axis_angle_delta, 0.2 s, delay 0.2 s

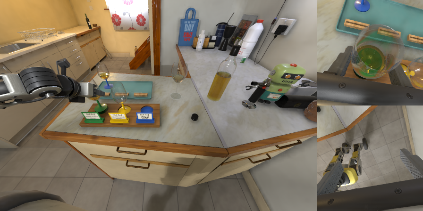R 311 -346 402, 0 0 -100, 0 -100 0, 110. L 434 377 117, 69 13 -71, 19 -98 0, 64. Base. Head 12 44. Camera 120 17 406, 71 15 -69, 20 -98 0

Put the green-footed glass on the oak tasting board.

right position: 0.0 0.0 0.0
left position: -0.2 -0.1 -0.2; rotation: -0.21 0.95 0.21 0.1; gripper: 5.9
base: 0.0 0.0 0.0
